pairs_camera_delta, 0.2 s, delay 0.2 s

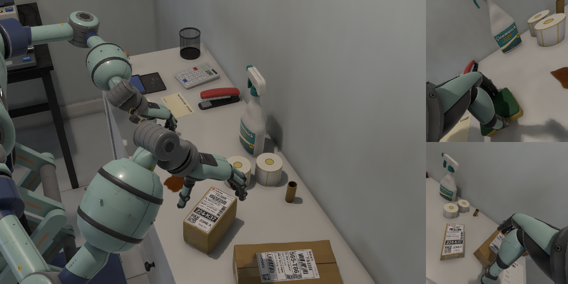R -7 107 951, -2 74 67, 93 -23 29, 96, tips 15 -12 123, 21 106 124, 4 106 125, -13 107 122. L -162 -18 1465, -2 73 68, -86 34 -39, 52, tips 16 -11 125, 21 -78 126, 4 -77 125, -12 -75 122. Camera 1012, 2 -74 -68

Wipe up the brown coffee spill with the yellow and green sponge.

R: position x=+0 y=+0 z=+0 | L: position x=+0 y=-3 z=-4 grip=-25 thumb thumb_x=+0 thumb_y=-15 thumb_z=-2 index index_x=+0 index_y=+10 index_z=-1 middle middle_x=+0 middle_y=+6 middle_z=-2 ring ring_x=+0 ring_y=+6 ring_z=+0
